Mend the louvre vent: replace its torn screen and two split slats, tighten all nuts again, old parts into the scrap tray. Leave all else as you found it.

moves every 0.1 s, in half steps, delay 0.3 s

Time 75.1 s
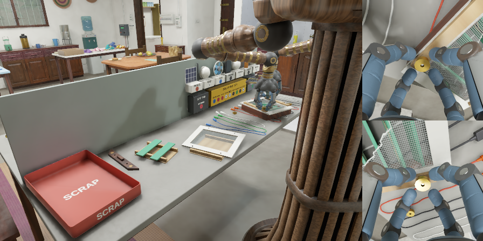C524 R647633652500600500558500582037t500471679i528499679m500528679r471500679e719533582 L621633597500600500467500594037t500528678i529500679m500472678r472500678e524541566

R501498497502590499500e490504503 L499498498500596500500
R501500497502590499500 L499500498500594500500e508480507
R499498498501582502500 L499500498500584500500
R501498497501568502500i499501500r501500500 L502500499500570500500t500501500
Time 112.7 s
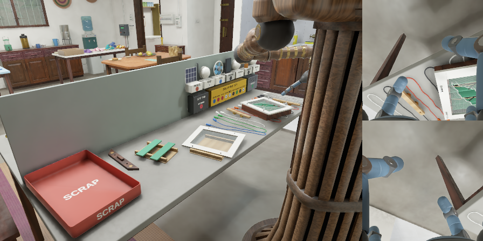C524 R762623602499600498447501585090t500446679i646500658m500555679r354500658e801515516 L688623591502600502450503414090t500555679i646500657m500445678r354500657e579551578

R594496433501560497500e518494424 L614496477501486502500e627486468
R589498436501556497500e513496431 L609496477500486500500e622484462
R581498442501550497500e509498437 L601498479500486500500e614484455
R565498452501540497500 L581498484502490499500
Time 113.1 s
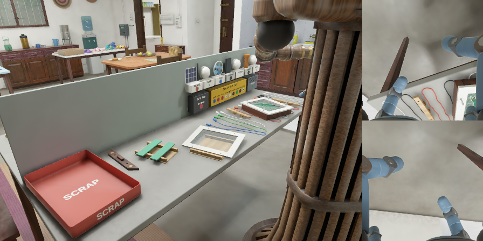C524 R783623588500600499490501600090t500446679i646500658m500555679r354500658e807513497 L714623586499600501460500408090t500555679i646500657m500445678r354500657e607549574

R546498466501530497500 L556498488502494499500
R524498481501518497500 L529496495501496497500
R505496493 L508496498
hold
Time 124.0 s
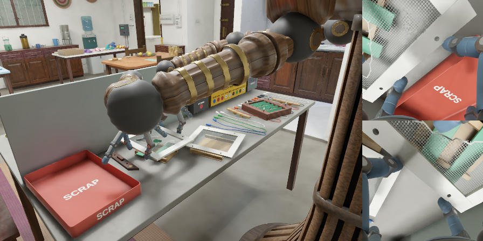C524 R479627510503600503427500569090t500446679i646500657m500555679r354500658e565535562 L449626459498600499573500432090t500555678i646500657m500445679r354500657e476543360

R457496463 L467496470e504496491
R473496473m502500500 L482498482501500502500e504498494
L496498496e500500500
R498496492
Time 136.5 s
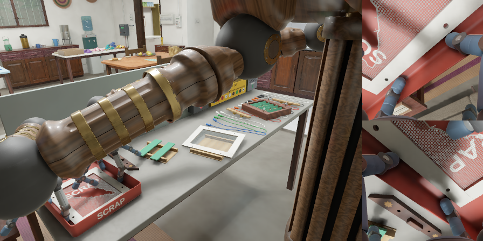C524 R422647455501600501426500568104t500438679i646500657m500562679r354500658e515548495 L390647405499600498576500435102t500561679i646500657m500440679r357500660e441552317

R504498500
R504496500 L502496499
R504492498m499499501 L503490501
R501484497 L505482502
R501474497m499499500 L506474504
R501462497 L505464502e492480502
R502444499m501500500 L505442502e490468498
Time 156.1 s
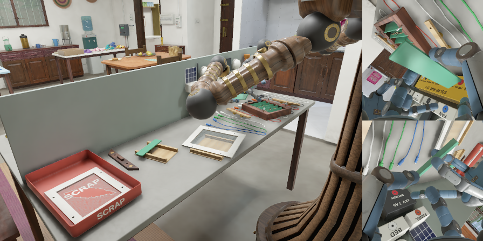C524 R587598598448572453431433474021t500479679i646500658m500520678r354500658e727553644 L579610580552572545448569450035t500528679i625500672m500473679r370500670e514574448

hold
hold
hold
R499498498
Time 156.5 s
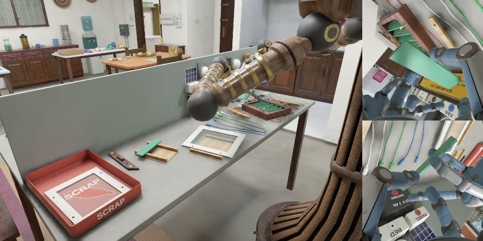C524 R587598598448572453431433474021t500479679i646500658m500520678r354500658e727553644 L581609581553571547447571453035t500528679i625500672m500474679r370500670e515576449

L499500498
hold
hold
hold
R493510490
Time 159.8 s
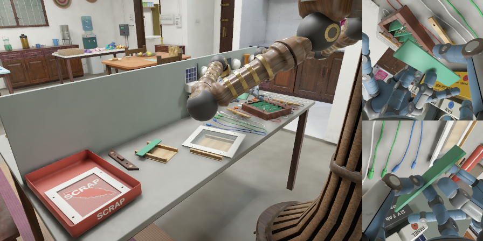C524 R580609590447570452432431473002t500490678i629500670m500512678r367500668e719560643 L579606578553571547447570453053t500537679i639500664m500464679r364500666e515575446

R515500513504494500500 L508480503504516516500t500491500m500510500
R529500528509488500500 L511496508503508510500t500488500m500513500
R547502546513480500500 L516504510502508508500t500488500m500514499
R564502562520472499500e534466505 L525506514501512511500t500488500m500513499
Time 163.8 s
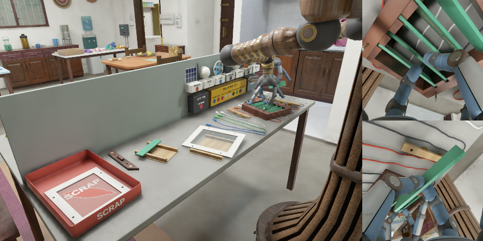C524 R666616675519590461540456420002t500490678i625500673m500512678r367500669e738530645 L634634621507599488455514588012t500516679i646500657m500484679r360500663e559549554

hold
hold
L503512492
L506524486
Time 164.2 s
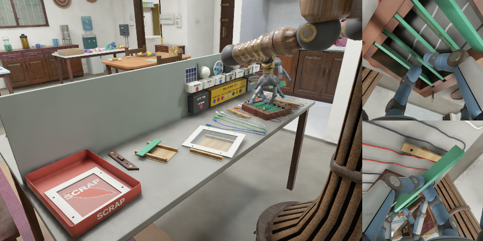C524 R666616675519590460540456420002t500490678i625500673m500512678r367500669e738530645 L635635622507599487454514588012t500516679i646500657m500484679r360500663e560550555

L507528483
L506526486
L506524486
L506520486t500497500m500503500
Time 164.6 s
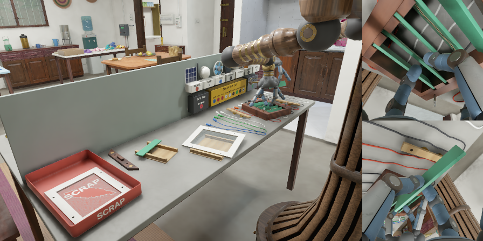C524 R666616675519590461540456420002t500490678i625500673m500512678r367500669e738530645 L636638620507599487454514588012t500516679i646500657m500484679r360500663e560551554

Lt500495500m500505500
L500502496t500495500m500505500
Lt500494500m500505500
Lt500498498m500503498
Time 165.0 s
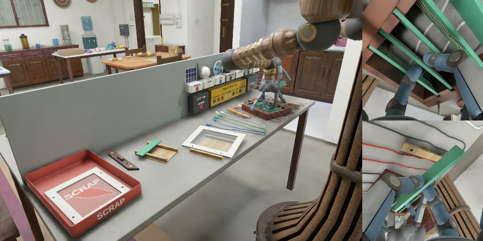C524 R666616675519590461540456420002t500490678i625500673m500512678r367500669e738530645 L638643618507599487454514588008t500514679i646500657m500486678r360500663e561555553

L499498498t500495496i494500505m500506495r497500498
L499498498i492500506r501500501
L496492502495498498500i492500506m500507497r503500502
L495484507488498495500t500495498i492500506r505500504
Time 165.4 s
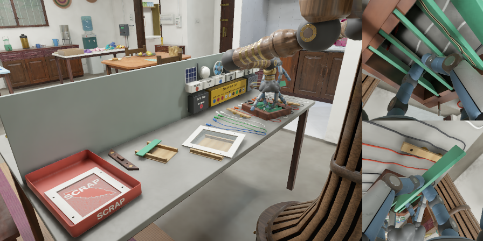C524 R666616675519590460540456420002t500490678i625500673m500512678r367500669e738530645 L638643618507599487454514588004t500511679i646500658m500488679r360500663e561555553

L496480509487500491500
L494478510487502491500i494500504r505500504e520490513
L490470512488500495500i493500505r503500502e519482515
L490462516494500496500
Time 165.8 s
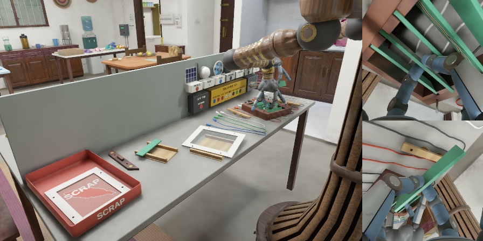C524 R666616675519590461540456420002t500490678i625500673m500512678r367500669e738530645 L637641619509598482454521586002t500511679i635500665m500489679r363500665e562555554

L492460515497500499500i494500504
Rt500504498m500493496 L491464513
L494478505
hold
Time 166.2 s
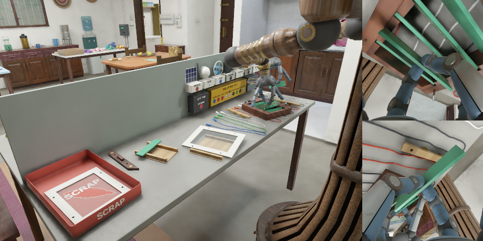C524 R666616675519590460540456420002t500490678i625500673m500512678r367500669e738530645 L635635622514596475455529585002t500510679i628500671m500488679r369500670e564552556

L501498497
hold
hold
Lm501508496
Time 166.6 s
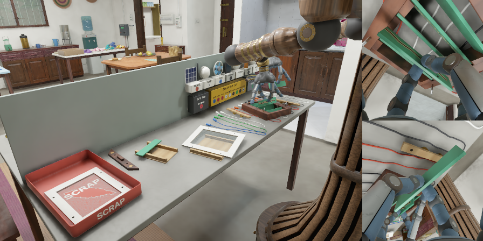C524 R666616675519590460540456420002t500490679i625500673m500512678r367500669e738530645 L634631624513596475455529585002t500510679i625500672m500488679r371500671e564550557

L500488496
L500470496
L487456487500498500500
L463452467497492504500e459476485
L437462446497486508500e436478469
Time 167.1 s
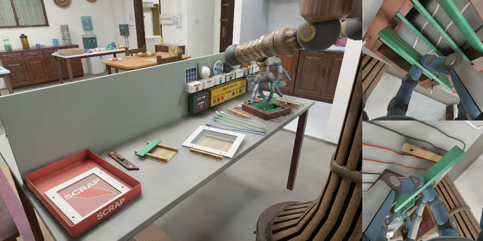C524 R666616675519590460540456420002t500490679i625500673m500512678r367500669e738530645 L634630624513596475455529585002t500510679i625500672m500489679r371500671e564549557

L420482428496484509500e420492451
R494498487 L408496418496482509500e418504443
R484500472 L405500418495480512500e419502435
R471502450 L407500417495480512500e424500433
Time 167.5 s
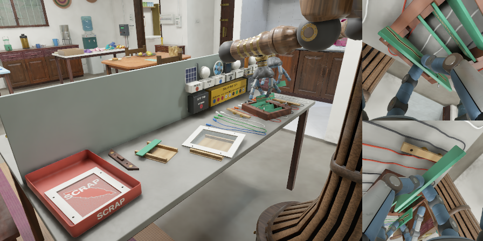C524 R666616675519590460540456420002t500490679i625500673m500512678r367500669e738530645 L627622618512596475449527582002t500510679i625500672m500489679r371500671e554545553

R455506424 L408500418495480512500e429498430
R444506405500498500500 L405500418495480512500e432496427
R437508395 L405500418495480512500e435492423
R436508393 L405502418495480512500e440494420
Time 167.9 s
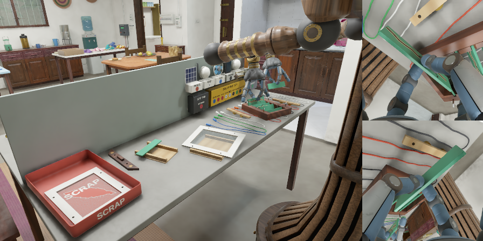C524 R663617669519590461540456420002t500490679i625500673m500512678r367500669e738531645 L607621601508596474436525573002t500510679i625500672m500489679r371500671e535545538

R435508392499500498500 L405500418496480511500e446494418
R436508393 L407502417496480511500t500497498m500508495e448490414
R441508400 L407500417497480513500e452484412
R453516419 L405500418496480513500e458486411
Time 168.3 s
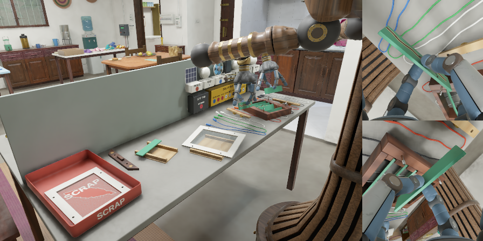C524 R650619648520590461541457420002t500490679i625500673m500512678r367500669e734534646 L586622583504596473424520561002t500510679i625500672m500489679r371500671e520544520

R467534443 L408500418495480512500e462482410
R481544467 L408502418496480511500
R494544487 L406500419497480513500
R498532496 L408498418498482514500
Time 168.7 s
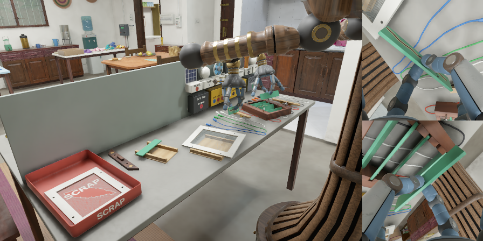C524 R637622627521590461541456420002t500490679i625500673m500512678r367500669e725539648 L566622566500596472414514548002t500511679i625500672m500489678r371500671e508541499

L410500418499482512500e482474406
L408500418499480512500
R502498499 L408500418497480513500
L409502420500480513500
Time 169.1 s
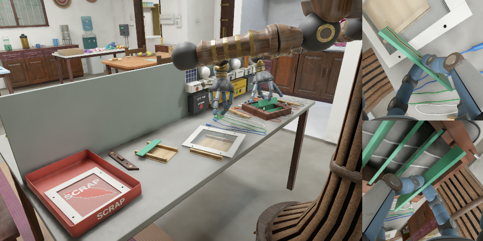C524 R634631623520590461541456420002t500490679i625500673m500512678r367500669e722545647 L545622548496596471407507535002t500511679i625500672m500489678r371500671e502537477

L409500420500480513500e502478414
L408500418500480513500e506476417
L409500420500482513500e509480424
L409500420500482513500e512480425
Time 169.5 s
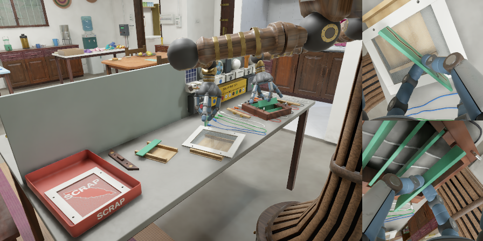C524 R634631623520590461541456420002t500490679i625500673m500512678r367500669e722545647 L525623531493595470402499520002t500511679i625500672m500489678r371500671e500533455

L409498420500480513500e514482430
L411498419502480513500e517484436
L411500419502482513500e519484435
L411500419500482513500e518488446
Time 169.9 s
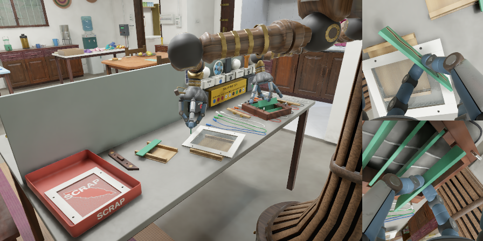C524 R634631623520590461541456420002t500490679i625500673m500512678r367500669e722545647 L504623514488594469401490506002t500511679i625500672m500489678r371500671e502527436

L409500420501480515500e518490451
L409498420503480514500
L412498421502482513500
L412498421503482514500
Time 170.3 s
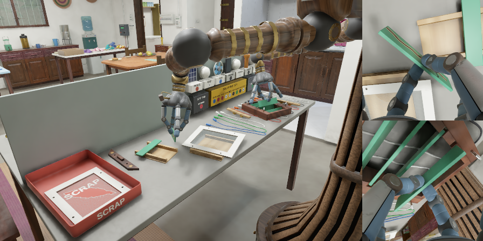C524 R634631623520590461541456420002t500490679i625500673m500512678r367500669e722545647 L484623496485593468402481491002t500511679i625500672m500489678r371500671e506524420

L410500422503482514500e514498471
L409500420503482514500e513496476
L410498422503480514500
L412498421503480514500
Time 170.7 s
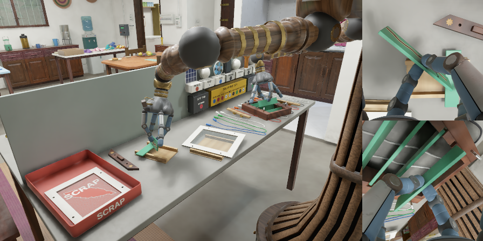C524 R634631623520590461541456420002t500490679i625500673m500512678r367500669e722545647 L463624479481592467407472476002t500511679i625500672m500489678r371500671e511523410

Rm501494497 L412500421504482516500
L410498422504482516500e505510493
L412498423504482513500e502510499
L412498423505482515500e499514503
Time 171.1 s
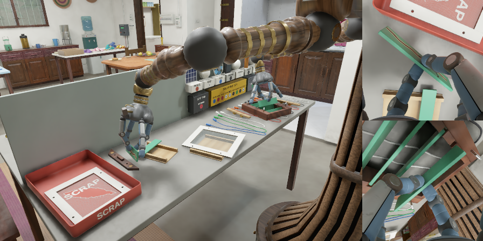C524 R634631623520590461541456420002t500490679i625500673m500512678r367500669e722545647 L443624461478591466414465462002t500511679i625500672m500489678r371500671e514523404

L411500424504482516500e495520512
L409498425504482516500e490522521
L409498425505484515500e487524527
L417512427505484515500e485532532
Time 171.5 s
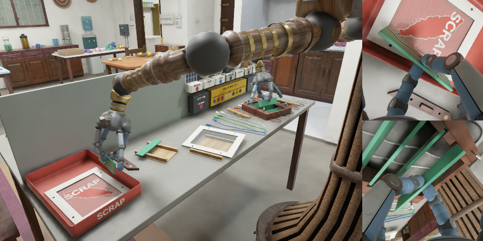C524 R634631623520590461541456420002t500490679i625500673m500512678r367500669e722545647 L422624444474590465425459449002t500511679i625500672m500489678r371500671e515526403

L429536437503486514500e485546541
L451556460501490511500e484554548
L479568484e488552544
L499562503e496542529
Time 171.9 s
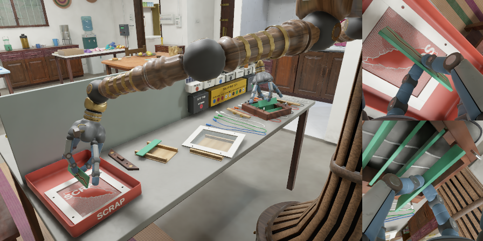C524 R634631623520590461541456420002t500490679i625500673m500512678r367500669e722545647 L402626426471589465436454438002t500511679i625500672m500489678r371500671e513531407

L509546513e502530517
L513528518
L515520517
L513516513t500498499m500503498r498500498
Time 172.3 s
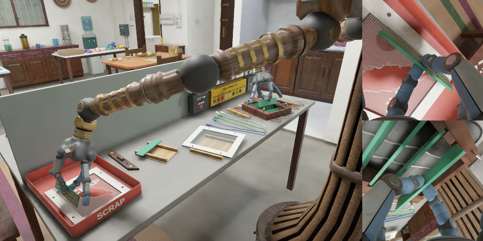C524 R634631623520590461541456420002t500490679i625500673m500512678r367500669e722545647 L395639420469588464441452434002t500511679i625500672m500489678r371500671e511541415

Lt500499500m500500501r499500500
Lt500501500m500499500
Lt500502500m500500499r498500499
Lt500503499m500500498r499500500
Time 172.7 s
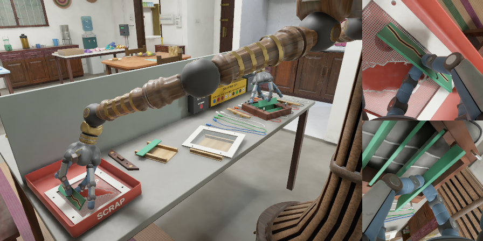C524 R634631623520590461541456420002t500490679i625500673m500512678r367500669e722545647 L397644424468587464442452435003t500511679i625500672m500489679r371500671e511543415

Lt500503500m500499499r501500501
Lt500508500i508500495m500493499r494500496
Li514500491m500493500r489500491
Li515500489
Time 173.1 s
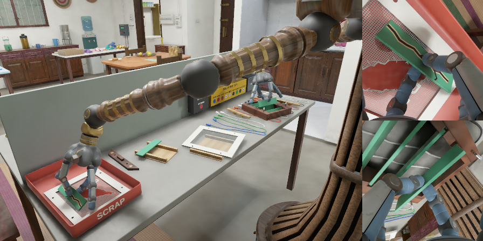C524 R634631623520590461541456420002t500490679i625500673m500512678r367500669e722545647 L397645424468588464441452435008t500513679i625500672m500486679r370500670e511544415

R505500502 L505494502t500501500i511500491r494500495
Rm499494497 Li507500494r494500496
Li505500496r487500489
Lr490500492
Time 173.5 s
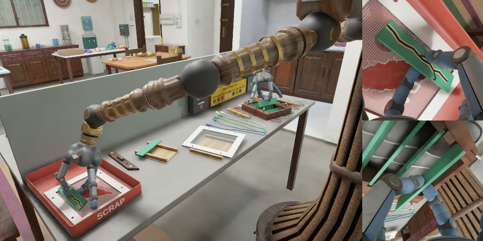C524 R634631623520590461541456420002t500490679i625500673m500512678r367500669e722545647 L398645424468588464441452435021t500521679i638500664m500480678r366500667e511544415

Lr494500495
hold
hold
R504500500501498502500 L510492506
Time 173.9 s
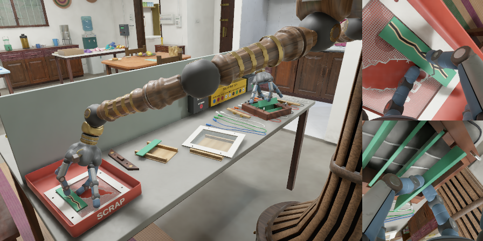C524 R634631623520590461541456420002t500490679i625500673m500512678r367500669e722545647 L398645424468588464441452435022t500521679i645500658m500479679r356500659e511544415

R504502498504498503500 L517484516
R505504497 L520472517
R504508496503500501500 L517460516
R506510495 L512438510
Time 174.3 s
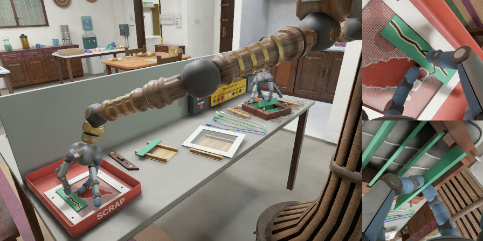C524 R634631623520590462542457420002t500490679i625500673m500512678r367500669e723545647 L399644425468588464441452435022t500521679i646500658m500479679r354500658e511543414

R505510493 L507414505t500501500m500499500e497448486
R506512495 L519418520507490501500t500506500m500494500
R506514495499498498500 L536438545517474503500t500512500m500488500
R506516495 L554466572525458505500t500514500m500485501
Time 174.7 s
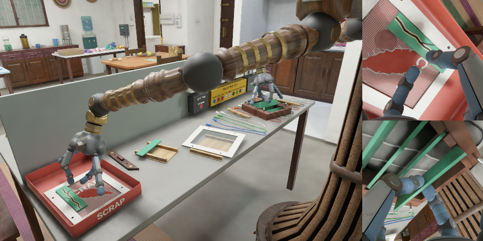C524 R635633622520591463542458419002t500490679i625500673m500512678r367500669e723546647 L401633428468587464442451435022t500521679i646500658m500479679r354500658e512538410

R505514493497500499500 L563486587530450505500e500508500
R505514493501500502500 L570498592530446503500m500494500e498516505
R505512493506500504500 L571498594530444501500e496522511
R506512490512500505500 L572498596527444500500e499530512
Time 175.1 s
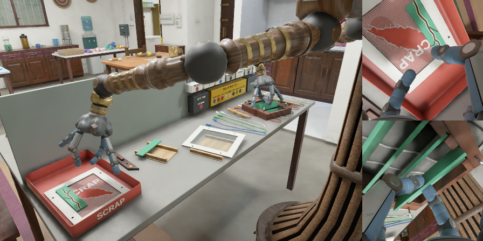C524 R636637621521590463542457420002t500490679i625500673m500512678r367500669e723548646 L410622440472591469460460418048t500534679i646500658m500467679r354500658e514531405

R508512489516500510500 L572498596526442498500e495532518
R510512488519500511500 L572500596525442496500e495534521
R509510491516500510500m501495497 L571500594524442495500e495536522
R505506493510500506500t500502499m500498499 L571500594521442494500e496538524
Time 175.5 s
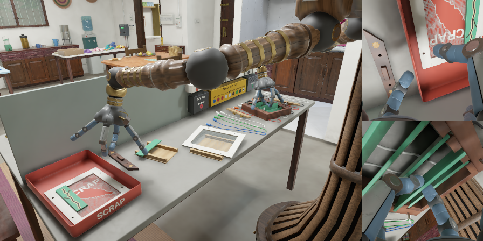C524 R636640620518593468543463418002t500490679i625500673m500511678r367500669e725549646 L425622460481596479499478402054t500537679i646500658m500463679r354500658e515535405

R504500496t500501500m500501500 L570500595521440494500e495542530
Rt500500499m500502500 L565502590520438490500e495544531
Rt500499499m500503500 L560506580521432488500e499546530
Rt500499499m500503500 L550524564513438491500e501546529
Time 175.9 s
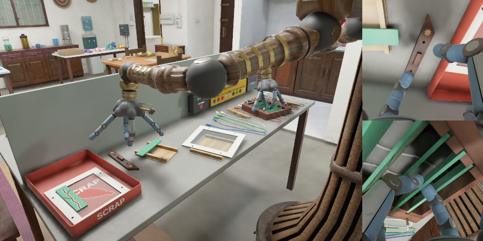C524 R637642618513597477545474415003t500488680i625500673m500511678r367500669e729549645 L441622481490599489541494409054t500537679i646500658m500463679r354500658e514542408

Rt500498499m500504500 L541550551500450500500e498546537
Rt500498499m500502500 L529560535494464505500e497540535
L514548515496474504500e499528525
L504526503497484504500
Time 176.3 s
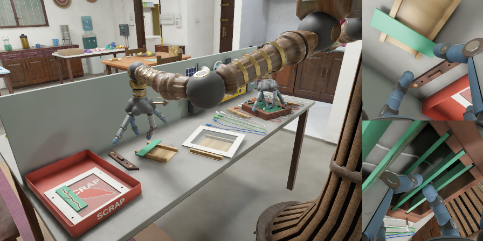C524 R637642618513597477545474415008t500486679i625500673m500514678r367500669e729549644 L452626497499600498578500438054t500537679i646500658m500463679r354500658e515551413

Rt500499501 L504510500
hold
R502500499
hold
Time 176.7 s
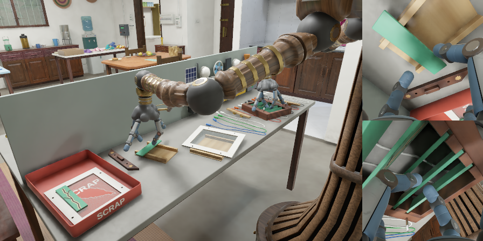C524 R637642618513597477545474415011t500485678i625500673m500515678r367500669e729549644 L455636500497600494588500453054t500537679i646500658m500463679r354500658e515558417

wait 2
L499498498
hold
L502498499
hold
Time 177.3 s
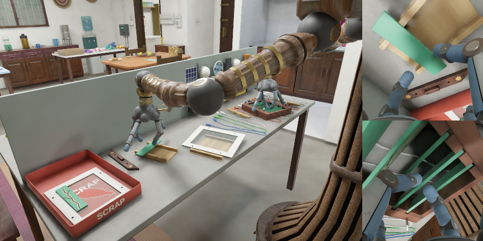C524 R637642618513597477545474415011t500485679i625500673m500515678r367500669e729549644 L455636500496600494588500452054t500537679i646500658m500463679r354500658e515558417

hold
R499484507 L498512496
R496468513 L494526496
R495452512i505500497m500500501r497500498 L496532497
R498440510500502500500i513500492r492500494e498464510 L499530498
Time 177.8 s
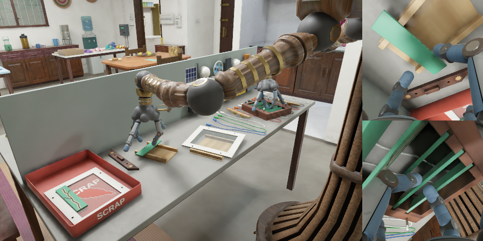C524 R637641618513596477545474415011t500485679i625500673m500515678r367500669e729549644 L454636500496600494588500452054t500537679i646500658m500463679r354500658e515558417

R507428519501506502500t500499500i516500489m500501501r492500494e514456506 L501528497
R519424538500516504500t500497500i512500490m500503500r494500495e537460497 L502522499t500497500m500502500
R537440562496538506500t500495500m500505500r495500495e571480480 L504512498t500491500m500508500
R553460583494558510500i503500497r495500496e600494464 L504502500t500488500m500511500
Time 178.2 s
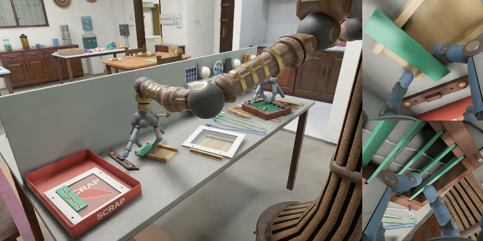C524 R636630621512597477544474414012t500484679i634500667m500516679r362500665e729543646 L453643500497600494588500452054t500537679i646500658m500463679r354500658e516561419

R562472597490566512500 Lt500495500m500511500
R562474603487566511500 Lt500495500m500505500
R560474602486564507500r495500496e569512459 Lt500497498m500503498
R560474602483564506500e555504466 Lt500493497i494500505m500505497r503500503
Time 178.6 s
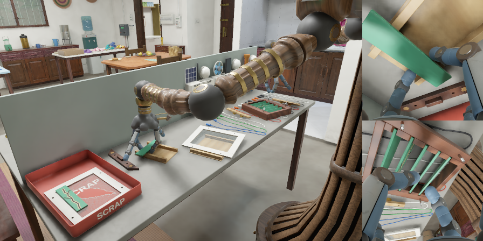C524 R644618636498596473516474405021t500480679i637500665m500520679r359500662e745537642 L453646499496600494588500452037t500527679i646500658m500471679r354500658e516563419

R560474602479562506500e543508470 Lt500495497i492500506m500506496r507500506
R561474599476560505500e529512477 Lt500494498i492500506m500508497r508500507
R557476592475556504500i506500495e514506488 Li492500506r506500505
R549478581477550503500e506504495 L502498499t500495498i493500505r504500503
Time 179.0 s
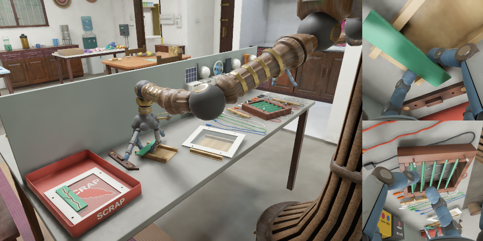C524 R656613658478592467471462412022t500479679i637500666m500520679r355500658e762539632 L453646500496600494588500452035t500526679i643500660m500471679r356500659e516563419

R537482560483536502500e498502501 L501492497i492500505
R523488538487522502500i505500496e495502503 L501488497i492500505
R511494517494510501500i505500496 L501486497i494500504r501500501
Ri505500496 L499482498
